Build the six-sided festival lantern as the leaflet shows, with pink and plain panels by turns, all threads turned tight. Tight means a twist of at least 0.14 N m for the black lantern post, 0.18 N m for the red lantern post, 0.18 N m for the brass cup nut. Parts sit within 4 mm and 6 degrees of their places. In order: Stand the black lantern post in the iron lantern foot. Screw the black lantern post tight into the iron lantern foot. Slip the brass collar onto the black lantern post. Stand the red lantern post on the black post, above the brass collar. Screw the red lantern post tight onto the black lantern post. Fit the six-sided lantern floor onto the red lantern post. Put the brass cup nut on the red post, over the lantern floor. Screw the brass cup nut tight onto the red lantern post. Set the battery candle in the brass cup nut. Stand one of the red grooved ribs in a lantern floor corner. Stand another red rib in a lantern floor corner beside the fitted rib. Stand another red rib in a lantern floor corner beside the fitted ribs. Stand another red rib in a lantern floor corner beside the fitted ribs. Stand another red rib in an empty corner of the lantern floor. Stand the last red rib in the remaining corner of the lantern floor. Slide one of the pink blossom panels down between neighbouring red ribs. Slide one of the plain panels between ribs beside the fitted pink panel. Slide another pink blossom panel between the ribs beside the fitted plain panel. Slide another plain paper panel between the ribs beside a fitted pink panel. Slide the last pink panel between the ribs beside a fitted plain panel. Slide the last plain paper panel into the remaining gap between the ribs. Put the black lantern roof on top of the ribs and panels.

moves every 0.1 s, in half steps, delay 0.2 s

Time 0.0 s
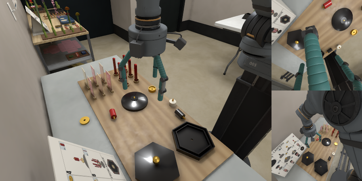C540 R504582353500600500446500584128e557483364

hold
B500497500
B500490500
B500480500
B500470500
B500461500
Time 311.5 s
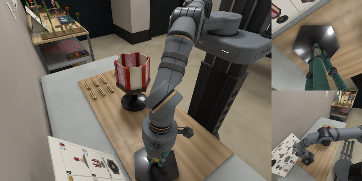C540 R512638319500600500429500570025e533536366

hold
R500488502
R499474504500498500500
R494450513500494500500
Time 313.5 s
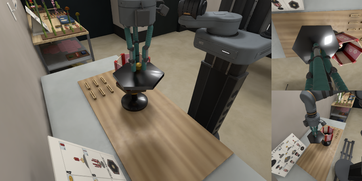C540 R496566367499600499404500529024e533485412

R462506613502482500500
R468514598502484500500
R473520579502486500500
R482520553502490500500
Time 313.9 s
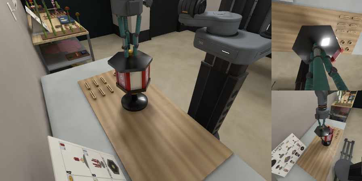C540 R488567394500600499401500514024e532480431

R491516532e495508519
hold
R501500504
hold
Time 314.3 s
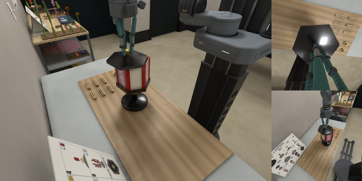C540 R485570402500600500400500509024e531481435

hold
hold
R507498507500502500500
R518496513500504500500
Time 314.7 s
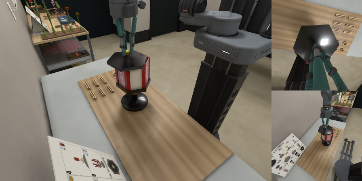C540 R485570402500600500400500509024e531481436

R525496520500506500500
R525500520500506498500
R516508514500504498500
R505514503
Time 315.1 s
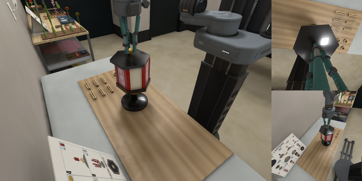C540 R489570406500600500401500512024e534480438

R500516500
R500514500
hold
R500504500
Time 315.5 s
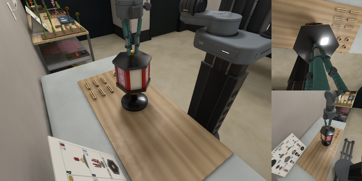C540 R490573406500600500401500514024e535479439

hold
hold
R500504500500500500516
hold
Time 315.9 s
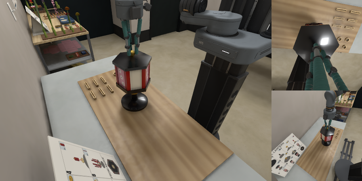C540 R490573406500600500401500514024e534480439

hold
hold
hold
hold
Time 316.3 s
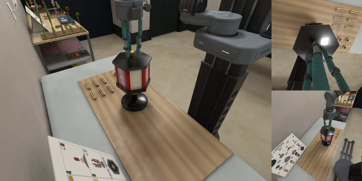C540 R490573406501600500401501514040e534480439

hold
R500490500500500500540
R500478500500500500540
R504458501500500500540
R513444506500500500540
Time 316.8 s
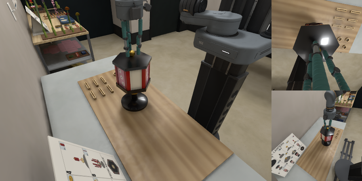C540 R490572406501600500401501514043e535479440

R534444513500500500537
R554452520
R560462523
R558470520
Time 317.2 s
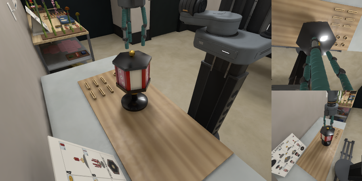C540 R494562408500600499401500514071e540476443

R543480514
R526488510
R511494504
R504498501
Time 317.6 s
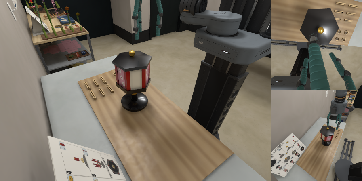C540 R505555412499600499401500514090e550471449

hold
hold
hold
hold
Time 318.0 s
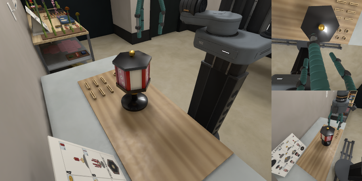C540 R507554412500600500401500514090e551471450

hold
hold
hold
hold
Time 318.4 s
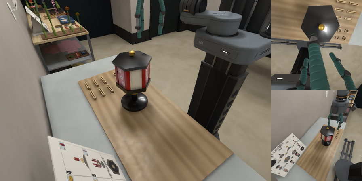C540 R507554412500600500401500514090e551471450

hold
hold
hold
hold
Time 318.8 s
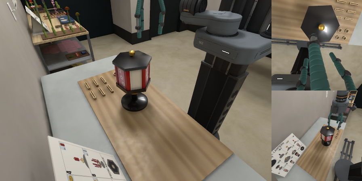C540 R507554412500600500401500514090e551471450

done
